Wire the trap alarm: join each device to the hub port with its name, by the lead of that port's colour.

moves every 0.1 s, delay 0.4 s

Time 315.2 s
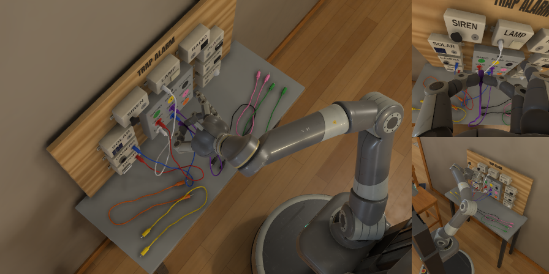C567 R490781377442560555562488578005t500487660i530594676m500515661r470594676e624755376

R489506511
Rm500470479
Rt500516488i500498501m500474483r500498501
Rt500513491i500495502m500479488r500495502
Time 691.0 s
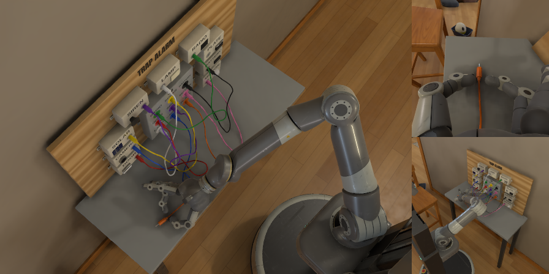C567 R477864328429554455440486579018t500478658i530624657m500520660r470625657e605774392

hold
hold
Rt500504500m500496500
Rt500505500m500495500
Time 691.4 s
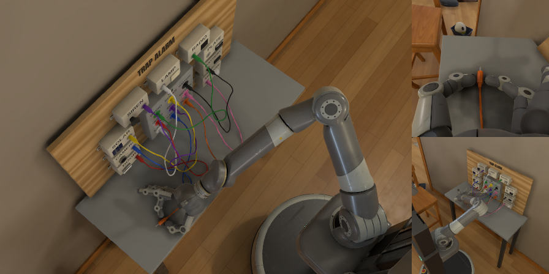C567 R474867326429554455440486579018t500478658i530624657m500520660r470625657e600780394

Rm500495500
Rt500504500m500495500
Rt500503500m500495500
Rt500503500m500495500
Rt500500499i500500501m500497498
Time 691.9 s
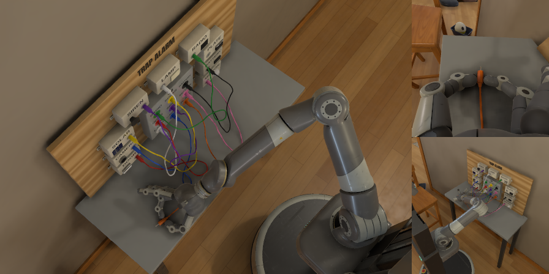C567 R474868326429554455440486579011t500481658i530624657m500516660r470625657e600780395

Rt500505497i500498502m500490494r500495504
Rt500509494i500493506m500484490r500493506
Rt500511493i500493506m500482488r500493506
Rt500512493i500492506m500481488r500492506
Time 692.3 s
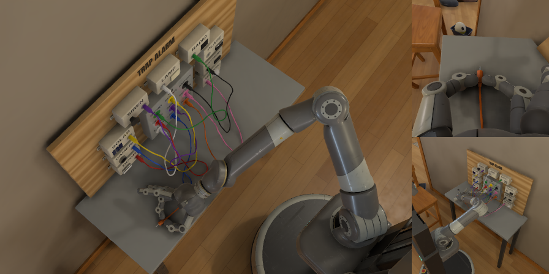C567 R474867326429554455440486579006t500484658i530625656m500513661r470625657e600780395

Ri500492506r500492506
Ri500492506r500492506
Ri500492505r500492506
R500501499498500499500i500492505
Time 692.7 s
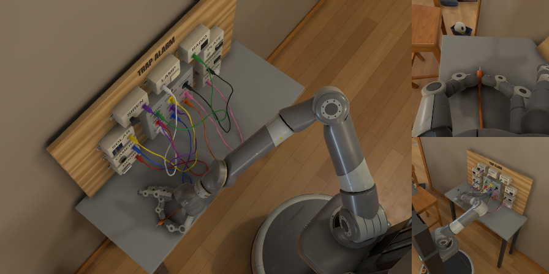C567 R474867326429554456440485579006t500483658i530619662m500513660r470621660e600781395

Ri500492505r500492506
Ri500492505
R500500499t500514491i500492504m500478485
R500489499t500518489m500472481
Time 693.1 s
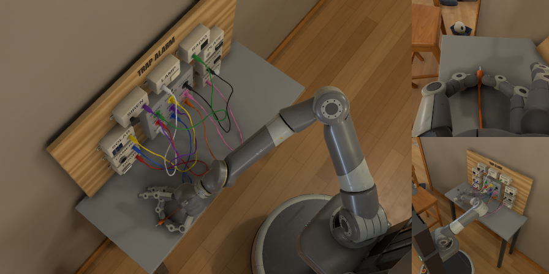C567 R474867326428554456440485579006t500484658i530609669m500513660r470618662e600781395

R501476498t500518488i500496502m500472480r500492506
R503462497i500496502m500473481r500492505
R506454496499502499500t500515491i500496502m500477485r500492505e518452459
R513453494499507498500t500516489m500474482r500492505e527458462
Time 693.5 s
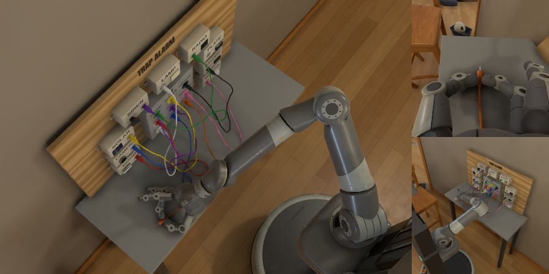C567 R474866326429554456440485579006t500484658i530599675m500513660r470616664e601780395

R519459493499512497500t500518488i500499500m500472480r500492504e534460460
R519466494499514496500t500519487m500471479e531465457
R514475497499512497500e524472458
R510480501499510498500r500496502e519477458
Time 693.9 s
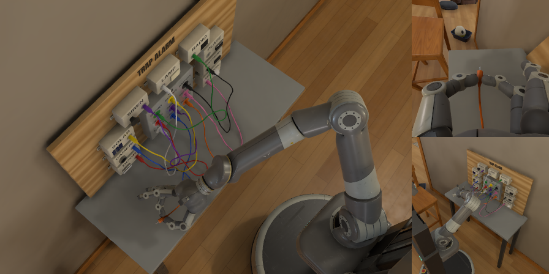C567 R476849325428555457442487581006t500484658i530594677m500513661r470605671e605762381

R509482502499510497500i500501500e518479454
R510480501500510497500
R508483501500509498500
R506489501500506499500
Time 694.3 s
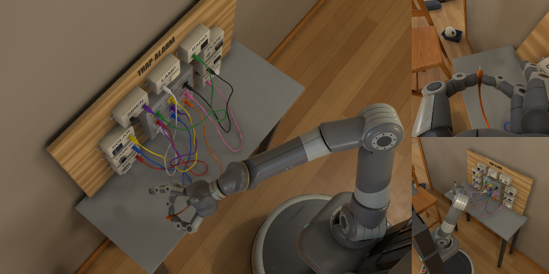C567 R484836323424558471458491590006t500484658i530594677m500513661r470598675e619747362

R504494503500504499500
R503496502500504499500t500517488i500499500m500472480r500499500
R503496501499504499500t500514491i500497501m500477485r500497501
R504494502499504499500t500511493i500495502m500482489r500495502
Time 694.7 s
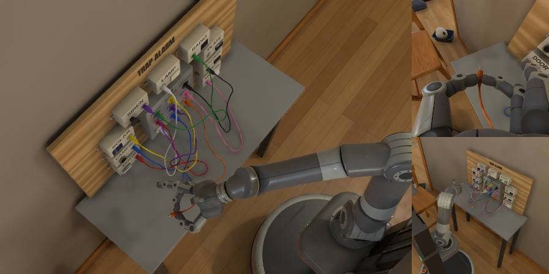C567 R487828324423560481471493595006t500484658i530595677m500513661r470595676e627738339

R504493503500503499500t500509494i500497501m500485491r500497501
R503494502500503499500i500500499r500499500
R503495501500504498500i500502499r500502499
R504495501500504498500
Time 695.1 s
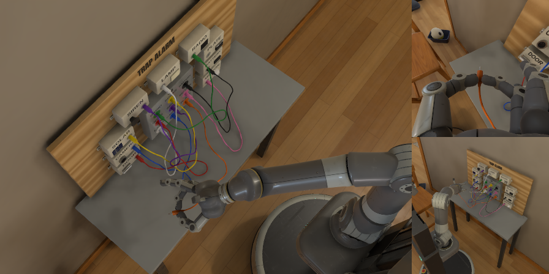C567 R489826325423562486477494597006t500484658i530593677m500513661r470593677e629737332

R503494502500504499500
R503494502500504499500i500502500r500502499
R504494502500504499500
R503494502500504499500e506500501
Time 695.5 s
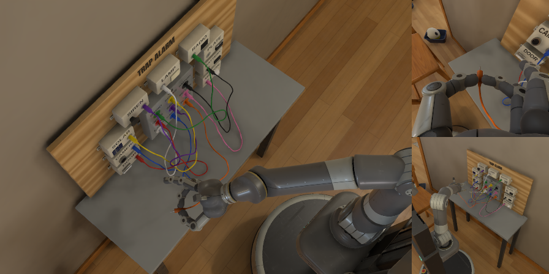C567 R490824326423563490482494598006t500484658i530592677m500513661r470592677e632737329

R503494502500504499500e506500503
R505493503499505498500e507500504
R506492505499506498500e509501505
R507491506500507498500t500510494i500500499m500483490e509501506
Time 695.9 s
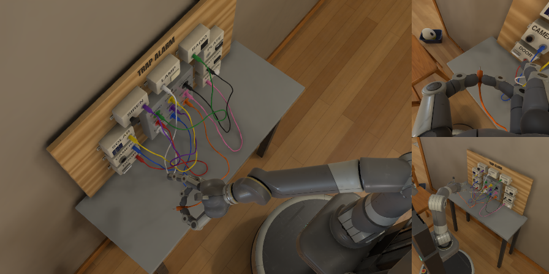C567 R492822327424565495488494599006t500484658i530595677m500513661r470594676e635737327

R507491506500508498500t500509495m500485491e508501506
R506491506500508498500t500510494m500483490e507500506
R506492507500507498500t500509494m500485491e506501505
R506492507499507498500e506501504
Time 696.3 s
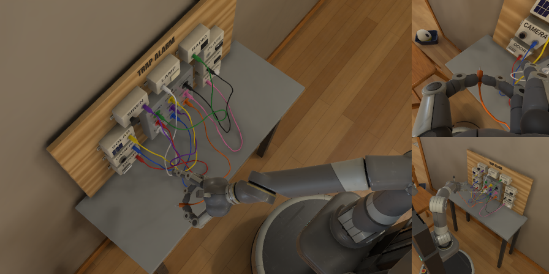C567 R494818329425566500496496600006t500484658i530595677m500513661r470594676e638737329

R509489509499509498500e508501506
R518484519499515497500e514502511
R527481530498521497500t500510494m500483490e518504516
R530482538498523498500t500512493m500481488e519506520
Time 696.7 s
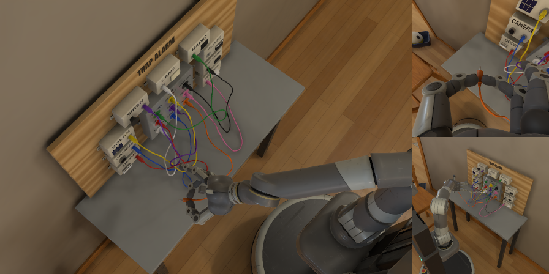C567 R497815332428568508507496600006t500484658i530594676m500513661r470594676e641737332

R529487542498521498500t500514491m500478485e517508523
R529490545498518498500t500515490m500475483e517510526
R529491547498515499500t500517489m500473481e517512530
R529493547499513499500t500519487m500471478e519515535
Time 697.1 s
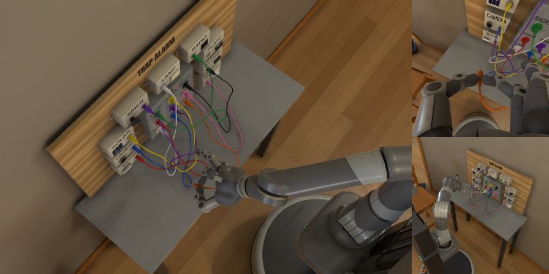C567 R506808342434571523532498595006t500484658i530595676m500513661r470594676e647738337

R529495548500510499500e521516530
R530497548500506499500
R531497547501503500500
R532497547501502500500t500517489i500499501m500473481
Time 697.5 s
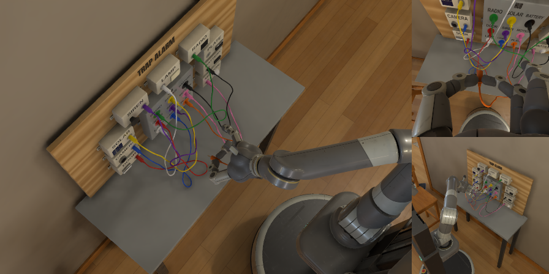C567 R519803363442573537555501584006t500484658i530595676m500513661r470594676e655743349

R532497546501502501500t500514491i500498501m500477485r500499501e532523516
R532497546502502502500t500516489i500499501m500474482e531527519
R531498547502502502500t500515490m500477484
R529498548502501502500t500516489m500474482
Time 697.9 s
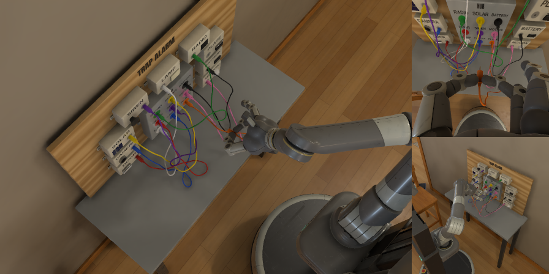C567 R532801384445573541561501579005t500484659i530595676m500513661r470594676e667751360

R525499549503501503500t500515490m500475483
R514501552505501504500t500512492i500496501m500480487r500497501
R501503552506501505500t500511493i500497501m500482489r500498501
R487505551505501506500t500513492i500499500m500479487r500499500
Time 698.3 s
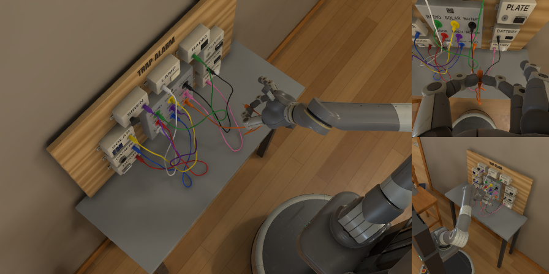C567 R546800405444570544563501578005t500484659i530594677m500513661r470593677e681762367

R475506547505500506500t500515490i500502499m500477484r500502499e482506524
R463508539504500505500t500516489i500503499m500474482e470496522
R457510530t500518488m500472480r500502499
R455509521502501501500t500519487m500471478
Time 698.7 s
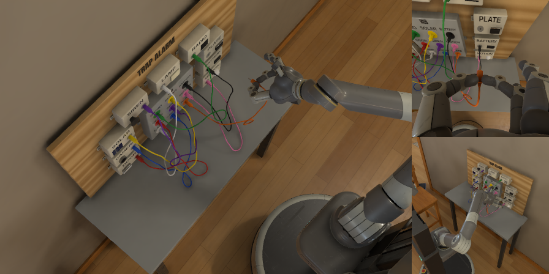C567 R550801428440564549563500578005t500484659i530591678m500512661r470592678e687769371

R457508515
R465504510
R475501507501500501500
R487499503
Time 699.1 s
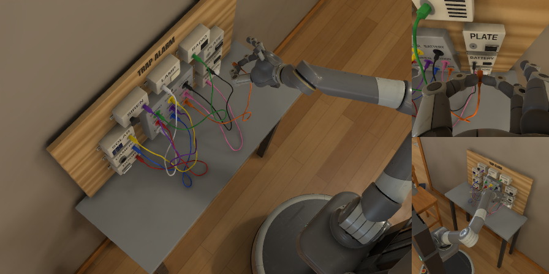C567 R534805444437559551563501578005t500484659i530594677m500512661r470593677e675769381

hold
Rt500516490i500499500m500475483r500499500
Rt500512492i500495502m500480487r500495502
Rt500509494m500485491r500496502
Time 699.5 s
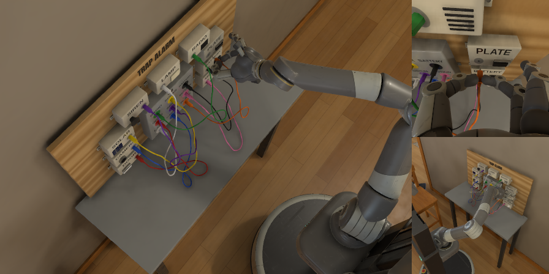C567 R520807449437558551563500578005t500484659i530594677m500513661r470594677e660767387

Ri500511495r500510496
Ri500518491r500518491
Ri500517491r500517491
Ri500517489r500517489
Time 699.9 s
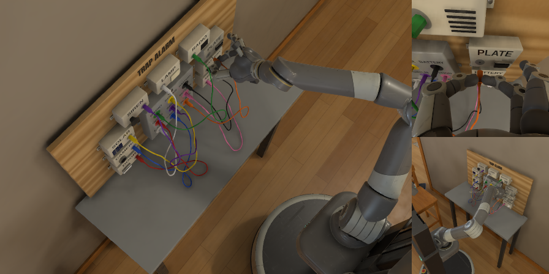C567 R520807448436557552563500578005t500484659i530591678m500512661r470591677e659767387

Ri500516488r500516488
Ri500515489r500515488
Ri500510492r500510492
hold
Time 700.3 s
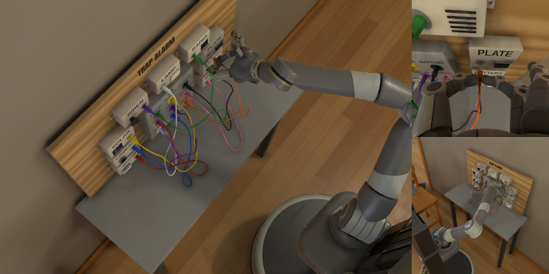C567 R520807448436557552563500578006t500484658i530608669m500512661r470608670e659767387

hold
hold
R499499501
R498499502
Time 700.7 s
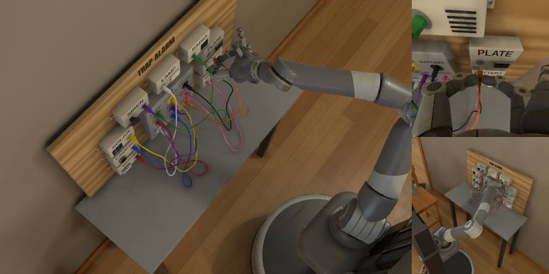C567 R520807448436557552563500578006t500484658i530625657m500512661r470625656e659767387

R497499502
R497499501
R498499501
R498499501
hold
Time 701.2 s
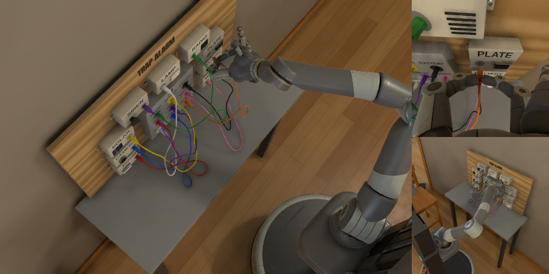C567 R519806449436557552563500578006t500484658i530625656m500512661r470626656e659767387

hold
hold
hold
hold
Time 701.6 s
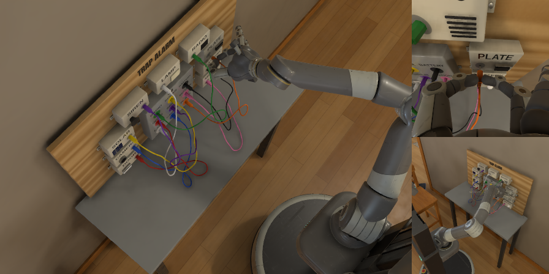C567 R518806449436557552563500578006t500484658i530625656m500512661r470626656e658767388

R500500501
hold
R499501501
R499500501
R499500501
R498500501
R498500502
R498499502
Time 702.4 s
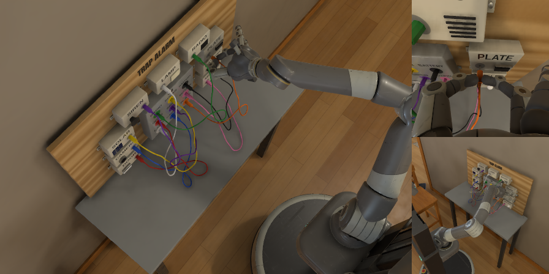C567 R518806450436557552563500578006t500484658i530625656m500512661r470626656e658767388

hold
hold
hold
hold
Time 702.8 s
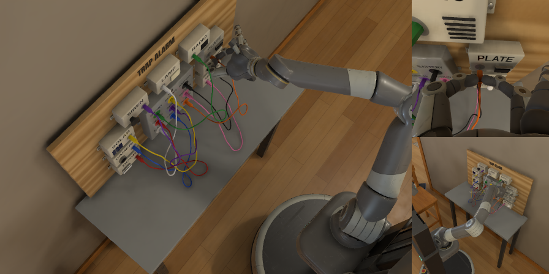C567 R518806450436557552563500578006t500484658i530625656m500513661r470625656e657767388

hold
R498500501
R497500502
R496501502
R496501503
R496500503
R497500502
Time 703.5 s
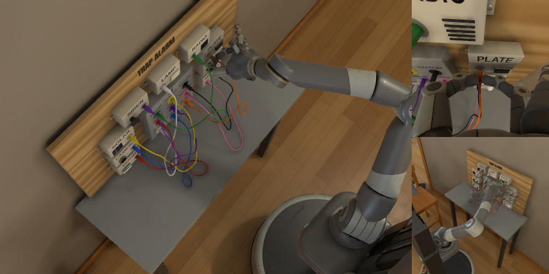C567 R517806451436557552563500577006t500484658i530625656m500513661r470625656e656767388

hold
hold
hold
hold
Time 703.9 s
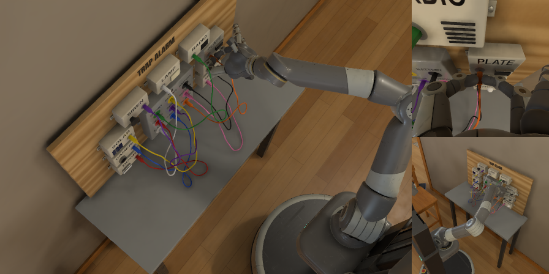C567 R516806452436557552563500578006t500484658i530625656m500513661r470625656e655767389

hold
Rt500505497m500492496
Rt500499500m500499500
Rt500498500m500501500
Rt500497500m500503500
Rt500496500m500505500
Rt500493500m500509500
Rt500495500i500499500m500507500
Rt500497500m500504499
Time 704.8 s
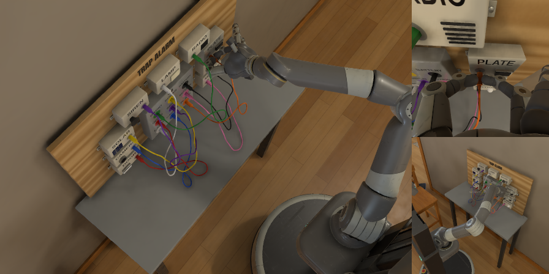C567 R516806452436557552563500577006t500483658i530625656m500512661r470625656e655767389

Rr500499501
Ri500501500
Ri500500501
R501500500i500500501
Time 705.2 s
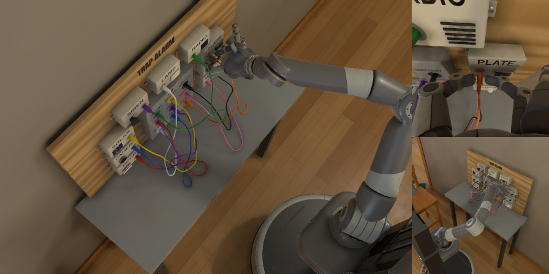C567 R516806452436557552563500578020t500477658i530625656m500520661r470625656e655768389

R501500499
hold
R502500498
R505500497e506503500
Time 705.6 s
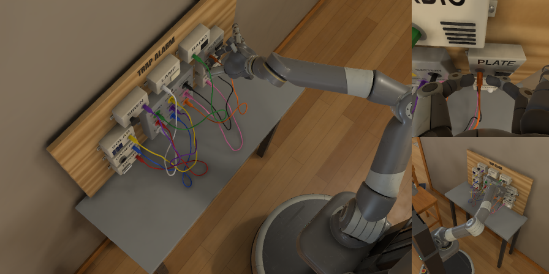C567 R516806452436557552563500578022t500476658i530626656m500521660r470625657e655768389

R507501495502500502500e512502498
R509504493504500505500i500502498
R508505493507500508500
R506506495509500510500
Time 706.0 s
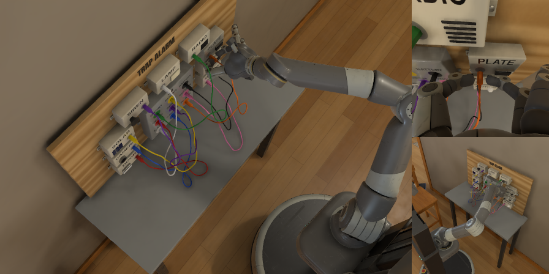C567 R516806451436557552563500578022t500476658i530623658m500521660r470625657e655767389

R503506496508500510500e513502496
R501504497504499506500e506500497
Re501500499
hold
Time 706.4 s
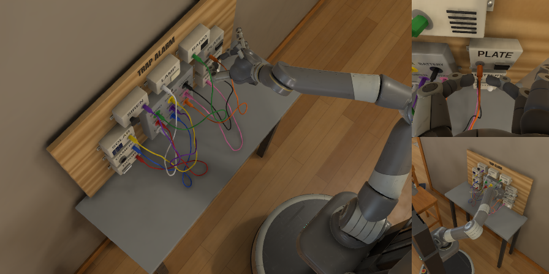C567 R520807449433549555563500577022t500476658i530623659m500521660r470625657e662768387

hold
hold
Rt500502500i500502498m500498500
R500500501t500505500m500495500
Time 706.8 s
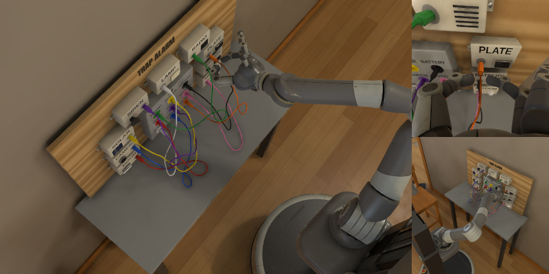C567 R520809448428539558563500578022t500476658i530623659m500521660r470625657e665768386

Rt500505500
Rt500504500m500495500
Rt500504500m500495500
R500500500500501500500m500495500
Rt500504500m500495500
Rt500504499m500495500
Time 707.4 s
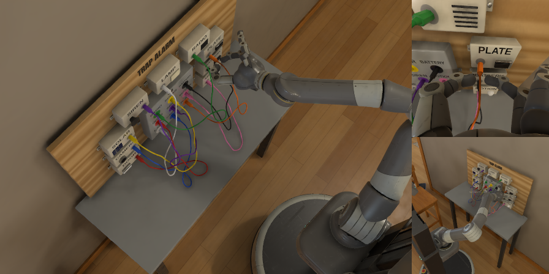C567 R520809448428539558563500578015t500480658i530622659m500518660r470625657e665768386

R498500501t500504499m500495500
R496500503t500505500m500495500
R494499505m500495500
R493499507t500502498i500502498m500495497r500499501
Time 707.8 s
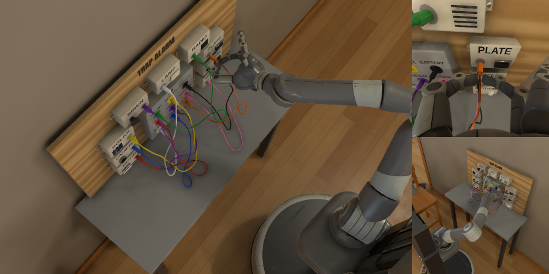C567 R520809448429539558563500577005t500483658i530622659m500512660r470625657e665768386

R491500508t500508495i500499501m500485491r500495504
R490500509t500513492i500496504m500477485r500493506
R491500508t500515492i500493506m500475484r500492506
R490500508t500514492i500491506r500492506
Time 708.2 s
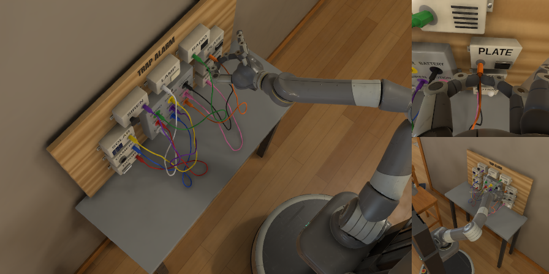C567 R519808449429539558563500577001t500486658i530622659m500510661r470625657e664768386

R490499509i500492506r500492506
R490499509i500492505m500475485r500492505
R491499508i500492505r500492505
R493499506r500492505
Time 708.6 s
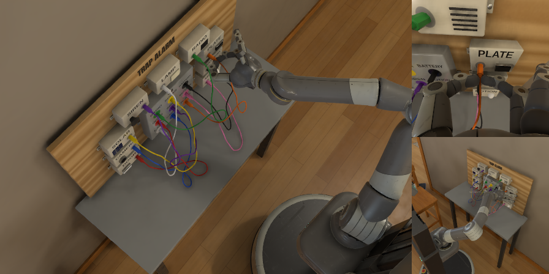C567 R518808450429539558563500577001t500486657i530618663m500511660r470618662e662769387

R496499503i500494503r500492505
R498500501i500495503r500492505
R498500501i500495503r500494503
hold
